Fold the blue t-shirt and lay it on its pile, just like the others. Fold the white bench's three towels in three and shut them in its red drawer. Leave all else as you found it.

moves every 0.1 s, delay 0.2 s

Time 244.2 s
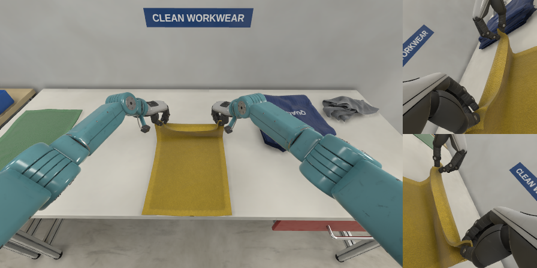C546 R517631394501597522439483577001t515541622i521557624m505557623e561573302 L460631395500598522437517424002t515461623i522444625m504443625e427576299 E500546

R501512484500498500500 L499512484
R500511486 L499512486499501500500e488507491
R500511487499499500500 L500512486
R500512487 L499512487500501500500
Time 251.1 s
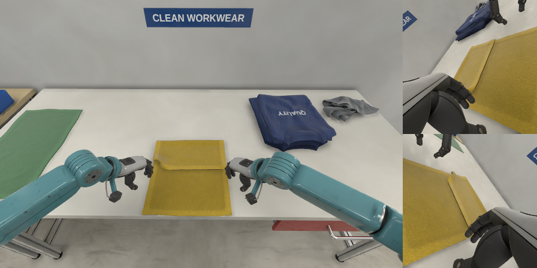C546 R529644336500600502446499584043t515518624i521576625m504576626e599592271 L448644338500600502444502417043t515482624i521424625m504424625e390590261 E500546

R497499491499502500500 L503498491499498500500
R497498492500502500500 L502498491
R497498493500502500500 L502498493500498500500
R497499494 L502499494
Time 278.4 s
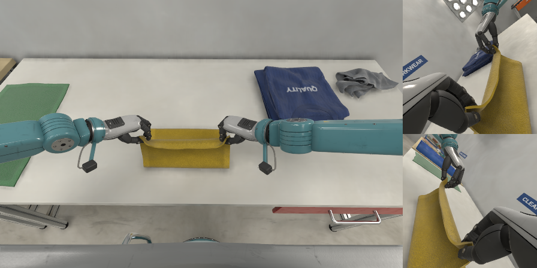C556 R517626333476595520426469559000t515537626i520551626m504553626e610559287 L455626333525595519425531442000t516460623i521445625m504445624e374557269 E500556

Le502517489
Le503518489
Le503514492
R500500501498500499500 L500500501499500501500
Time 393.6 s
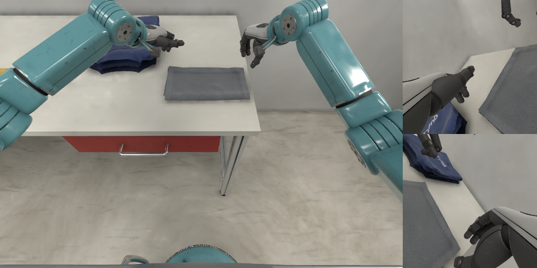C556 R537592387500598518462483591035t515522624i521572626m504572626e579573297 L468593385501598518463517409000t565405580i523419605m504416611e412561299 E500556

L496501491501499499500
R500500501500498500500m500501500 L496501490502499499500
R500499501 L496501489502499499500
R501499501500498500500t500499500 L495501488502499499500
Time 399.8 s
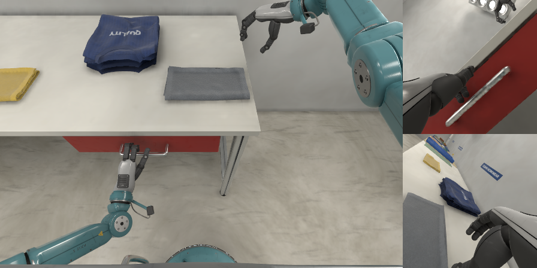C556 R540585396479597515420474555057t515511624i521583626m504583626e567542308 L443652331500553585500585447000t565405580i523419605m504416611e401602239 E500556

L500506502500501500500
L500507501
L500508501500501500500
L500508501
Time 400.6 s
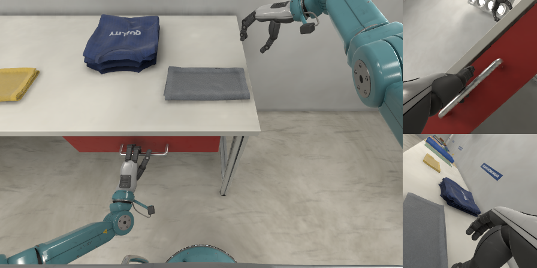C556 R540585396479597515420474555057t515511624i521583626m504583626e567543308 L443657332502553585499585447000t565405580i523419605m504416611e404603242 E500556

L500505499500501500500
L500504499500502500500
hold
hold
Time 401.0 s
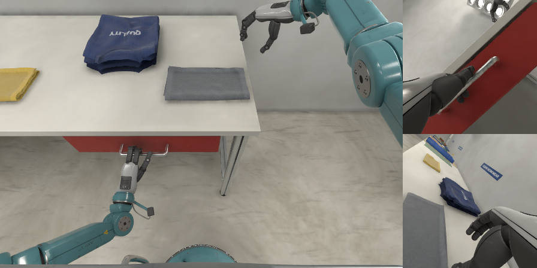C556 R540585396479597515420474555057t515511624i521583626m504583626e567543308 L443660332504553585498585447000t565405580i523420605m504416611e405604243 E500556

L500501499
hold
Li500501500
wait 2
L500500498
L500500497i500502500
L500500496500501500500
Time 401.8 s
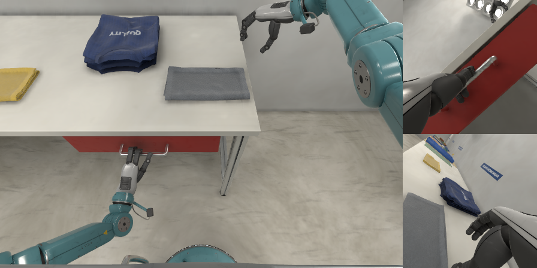C556 R540585396479597515420474555057t515511624i521583626m504583626e567543308 L443660332505553585497585447000t565405580i523419605m504416611e405604243 E500556

L500501495
L500501493
L500500492i500503499
L500500490501501500500i500504499
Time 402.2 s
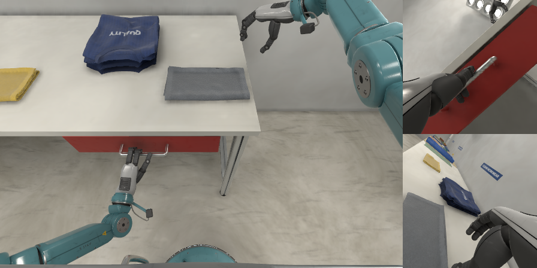C556 R540585396479597515420474555057t515511624i521583626m504583626e567543308 L443660331505554584497584446000t565405580i523418605m504416611e405603243 E500556

L500500488i500505499
L500501486502502500500i500505498
L500501486i500506498
L500501487501502500500
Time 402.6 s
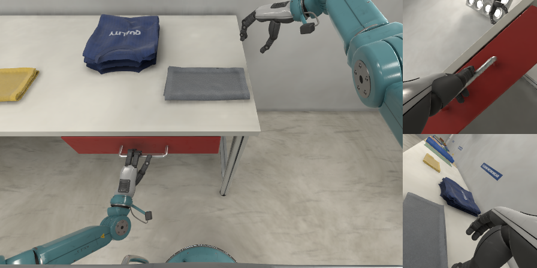C556 R540585396479597515420474555057t515511624i521583626m504583626e567543308 L443660328506554584497584446000t565405580i523418606m504416611e403603241 E500556

L500501488
L500501487501502501500i500505498
L500501487
L500501487502502500500i499506498
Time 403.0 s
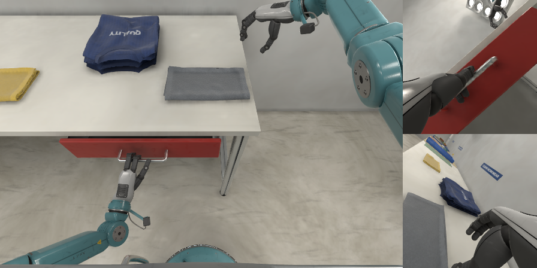C556 R540585396479597515420474555057t515511624i521583626m504583626e567543308 L443660325507554584496584446000t565405580i523418605m504416611e402602240 E500556

L500501488
L500501489
L500501489501501500500i500505499
L500502489
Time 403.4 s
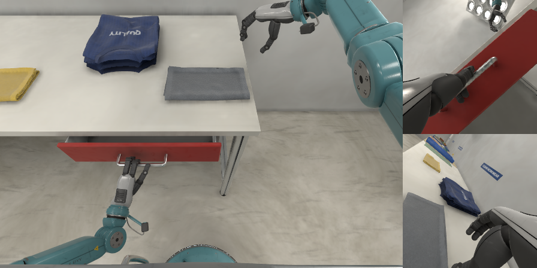C556 R540585396479597515420474555057t515511624i521583626m504583626e567543308 L443660321509553584495585447000t565405580i523420604m504416611e400602237 E500556

L500502490501502500500
L500501492i500505500
L500501492
L500502493
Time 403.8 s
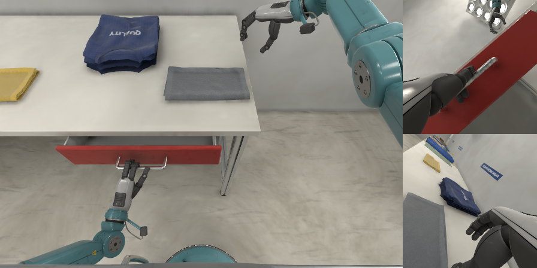C556 R540585396479597515420474555057t515511624i521583626m504583626e567543308 L443660319510553584494585447000t565405580i523420604m504416611e400601237 E500556

L500502493i500505499
L500502493
hold
hold
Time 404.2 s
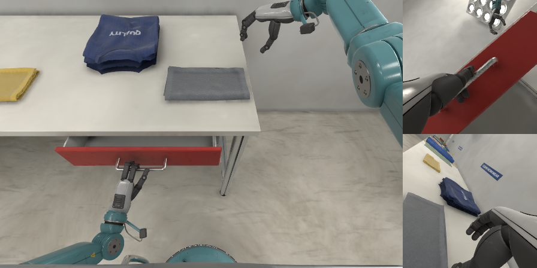C556 R540585396479597515420474555057t515511624i521583626m504583626e567543308 L443660317510553584494585447000t565405580i523419605m504416611e399601236 E500556

hold
L500502495
L500502493501502501500
L500502492i500505498
L500502492
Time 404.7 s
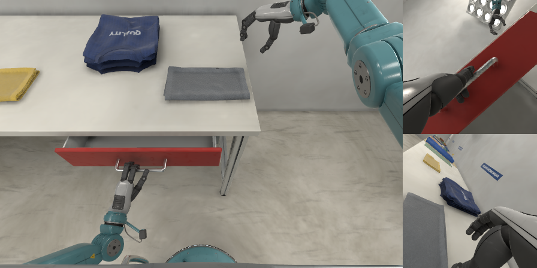C556 R540585396479597515420474555057t515511624i521583626m504583626e567543308 L443660317510553584494585447000t565405580i523419605m504416611e399601236 E500556

L500502492500501500500
L500502492
L500502492501501500500
L500502491501502500500
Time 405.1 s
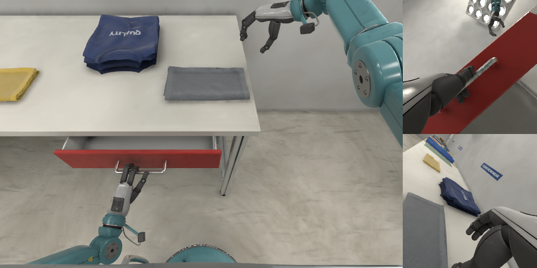C556 R540585396479597515420474555057t515511624i521583626m504583626e567543308 L443660315511554583493584447000t565405580i523420604m504416611e398601235 E500556

L500502490
L500501490501502501500
L500501490
L500502489501502500500i499504499
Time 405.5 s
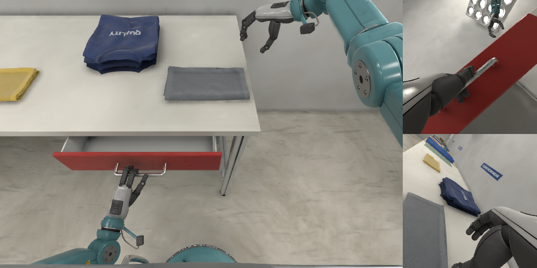C556 R540585396479597515420474555057t515511624i521583626m504583626e567543308 L443660313513554583493584447000t565405580i523419604m504416611e397600234 E500556

L500502488501502500500
L500502487501502500500
L499501487501502500500i500505500
L499501487501502500500
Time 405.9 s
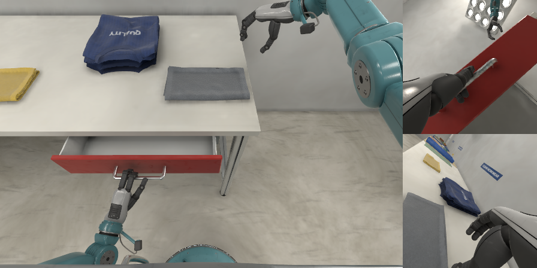C556 R540585396479597515420474555057t515511624i521583626m504583626e567543308 L443660309514554583491584447000t565405580i522419604m504416611e396599233 E500556

L499501487501502500500
L500502486501503500500
L500502485
L499502484501503500500i501505499
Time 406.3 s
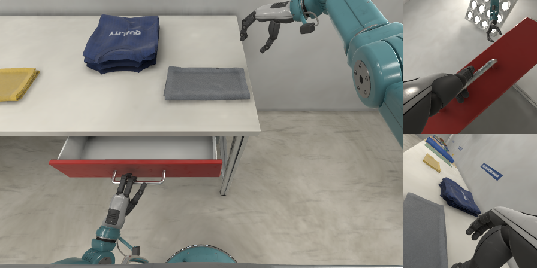C556 R540585396479597515420474555057t515511624i521583626m504583626e567543308 L443660306516554583490584447000t565405580i523419605m504416611e395599232 E500556

L499502483501503501500
L499501483501503501500
L500501483501503500500i500506498
L500502483501503500500
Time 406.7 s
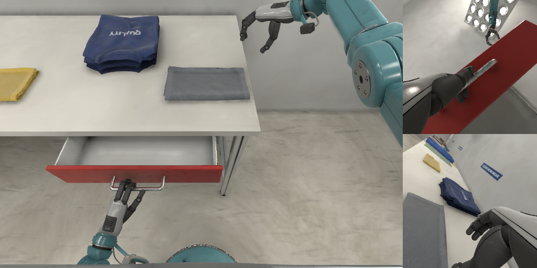C556 R540585396479597515420474555057t515511624i521583626m504583626e567543308 L443660301519554582488584447000t565405580i523419605m504416611e394597230 E500556

L500502482501503500500
L500502482501503500500
L500502482501503500500
L500502482501503500500
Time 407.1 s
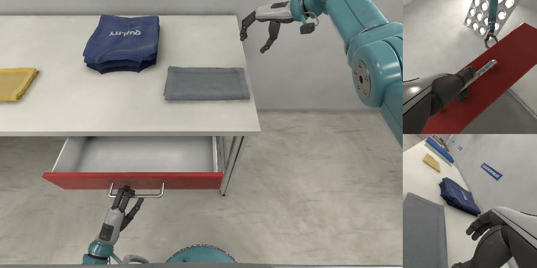C556 R540585396479597515420474555057t515511624i521583626m504583626e567543308 L443660295522554581487584448000t565405580i523420605m504416611e392596228 E500556

L500501482501503501500
L500501482501504501500
L499502482i500505499
L499502482502503500500
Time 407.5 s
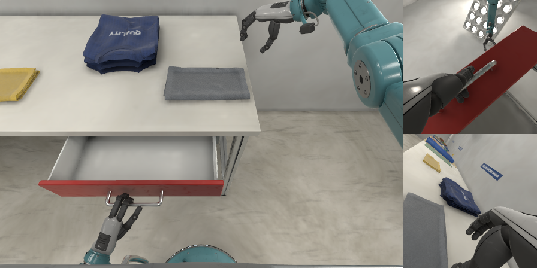C556 R540585396479597515420474555057t515511624i521583626m504583626e567543308 L443660289525554580485584448000t565405580i523420604m504416611e391595226 E500556

L500502483501503500500
L500502483501504500500i500504499
L500501484
L500501484501503501500
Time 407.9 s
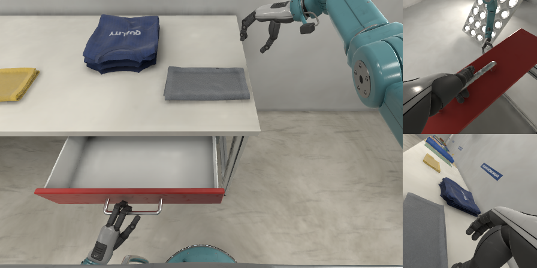C556 R540585396479597515420474555057t515511624i521583626m504583626e567543308 L443660283528554580483584449000t565405580i523420604m504416611e390594225 E500556

L500502485501503501500
L499502485501503500500i500505500
L499501485501503500500
L500501486
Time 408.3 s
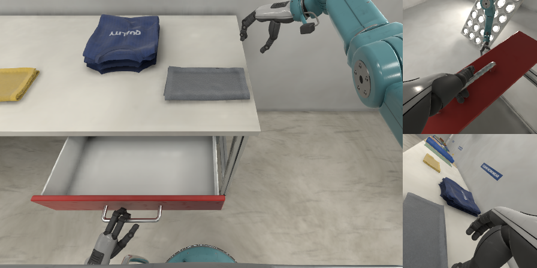C556 R540585396479597515420474555057t515511624i521583626m504583626e567543308 L443660279530554579481584450000t565405580i523419604m504416611e390593224 E500556

L500501487501502500500
L500502488501502500500i500505499
L499502488501503500500
L499502489
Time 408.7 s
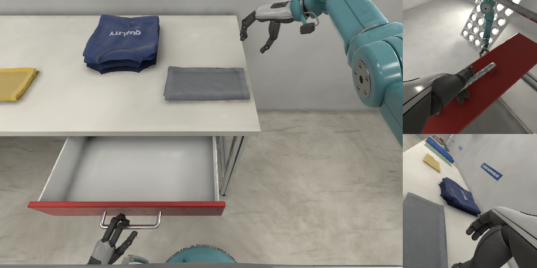C556 R540585396479597515420474555057t515511624i521583626m504583626e567543308 L443660275532554578481584450000t565405580i523419605m504416611e389593222 E500556

L499502489501502501500
L500501490
L500501490501502500500i501506498
L499502491
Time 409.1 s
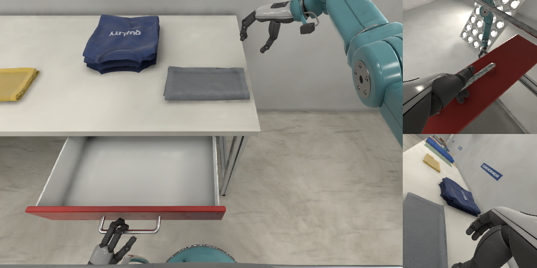C556 R540585396479597515420474555057t515511624i521583626m504583626e567543308 L443660271533554577479584450000t565405580i523419605m504416611e389592222 E500556

L499502491
L500502492
L500501492501502501500i500505499
L500501492
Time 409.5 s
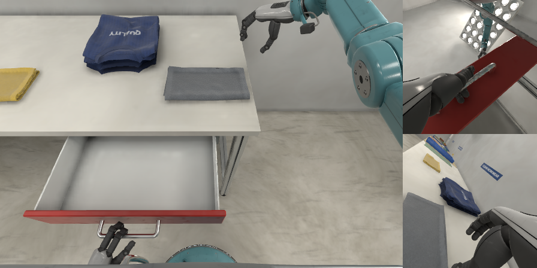C556 R540585396479597515420474555057t515511624i521583626m504583626e567543308 L443660270534554577479584450000t565405580i523420604m504416611e389592221 E500556

L500502492
L500502493502501500500
hold
L500501495501501500500
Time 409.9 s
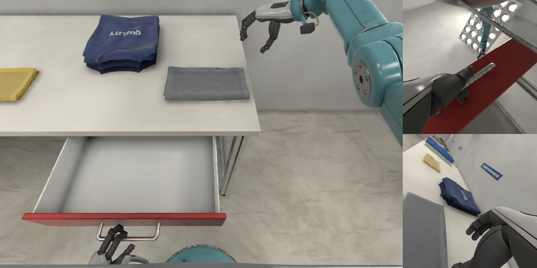C556 R540585396479597515420474555057t515511624i521583626m504583626e567543308 L443660268535554577478584451000t565405580i523419604m504416611e388592221 E500556

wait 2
L500501498i500505500
L500500499502500500500
L500499500503499500500
L501498501503498499500
L501495501503498499500
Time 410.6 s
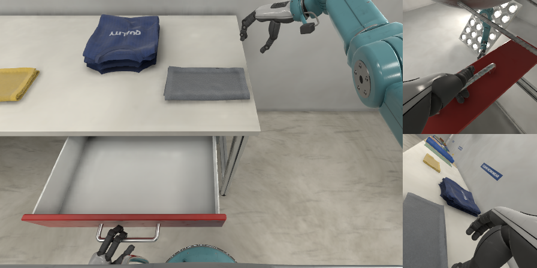C556 R540585396479597515420474555057t515511624i521583626m504583626e567543308 L443660268535553577478585451000t565405580i523420605m504416611e389592221 E500556

L500492501503499499500i500502499
L500489501i500500499
L500487500i500498500
L500487499502500500500i500497500
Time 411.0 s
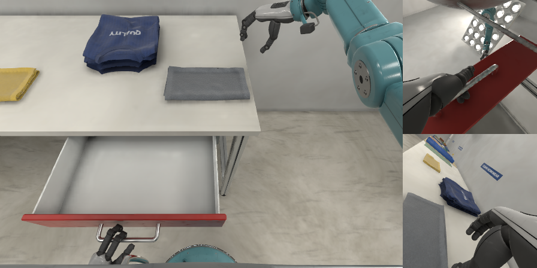C556 R540585396479597515420474555057t515511624i521583626m504583626e567543308 L443657269534550580481587454000t565405580i523424605m504416611e389592220 E500556

L500488499
L500490500i500498500
L500492501
L499492499499501500500
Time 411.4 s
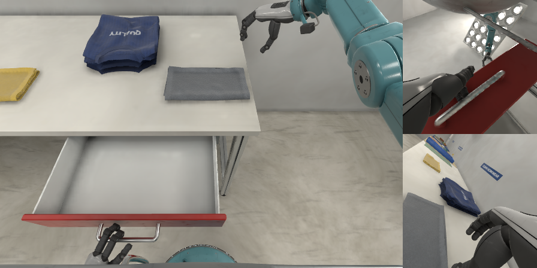C556 R540585396479597515420474555057t515511624i521583626m504583626e567543308 L444652269534549580481587455000t565405580i523421605m504416611e386589220 E500556

L498491497497502501500i500499500
L497490495497502502500
L498489495497502502500
L498489496496502502500
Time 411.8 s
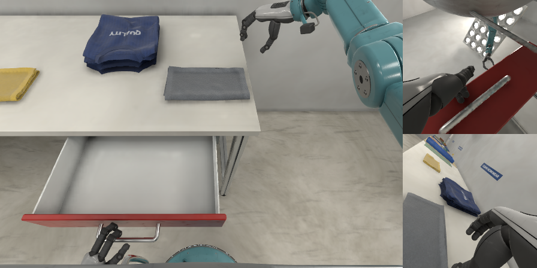C556 R540585396479597515420474555057t515511624i521583626m504583626e567543308 L443649268535551579479586454000t565405580i523420605m504416611e383586220 E500556

L497489497496502502500
L497488497496502502500
L498487497495503502500
L498487498494503502500
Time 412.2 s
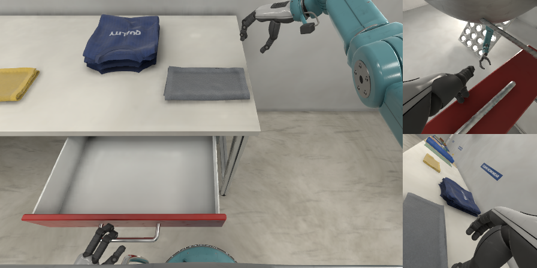C556 R540585396479597515420474555057t515511624i521583626m504583626e567543308 L442645266535556575475583450000t565405580i523420605m504416611e378580221 E500556

L498486499494503503500
L498485499494503503500
L498485500494504503500
L499486501494505503500
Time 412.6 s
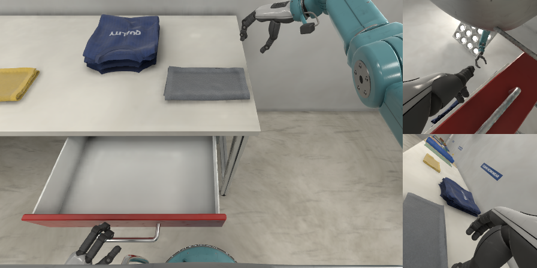C556 R540585396479597515420474555057t515511624i521583626m504583626e567543308 L441639265536563569470577444000t565405580i523420605m504416611e372571223 E500556

L500486503494505504500
L501485507493505505500
L501485512493506506500
L502486517492507506500
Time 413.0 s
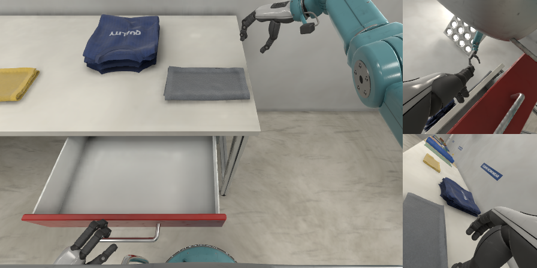C556 R540585396479597515420474555057t515511624i521583626m504583626e567543308 L441633265536571560463570439000t565405580i523420605m504416611e368561226 E500556

L503486522492507506500
L504485526492508506500
L505485529492508506500
L505486532491508507500
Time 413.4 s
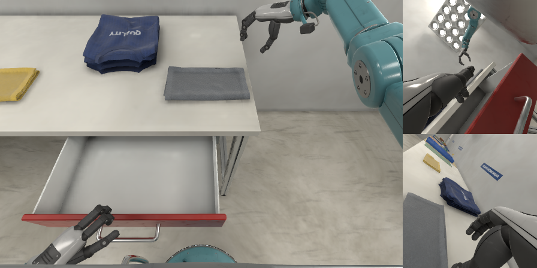C556 R540585396479597515420474555057t515511624i521583626m504583626e567543308 L442628271534581548451559436000t565405580i523420605m504416611e364550232 E500556

L505486530491508507500
L504490519494505504500
hold
hold
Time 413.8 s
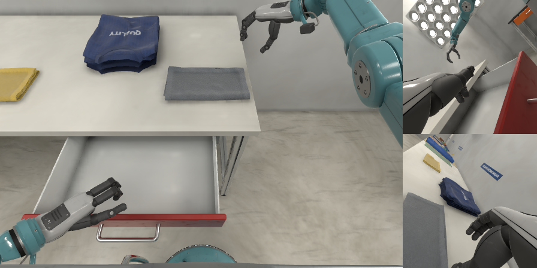C556 R540585396479597515420474555057t515511624i521583626m504583626e567543308 L444621285530590531437543436000t565405580i523420605m504416611e363540236 E500556

hold
hold
hold
hold
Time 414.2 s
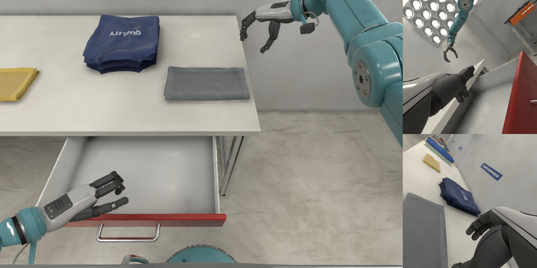C556 R540585396479597515420474555057t515511624i521583626m504583626e567543308 L444621285530590530436543436000t565405580i523420605m504416611e363540236 E500556

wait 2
L502496513499502502500
L505491526497503503500
L506490528497503503500
L505492522498503503500
L504493518498502502500
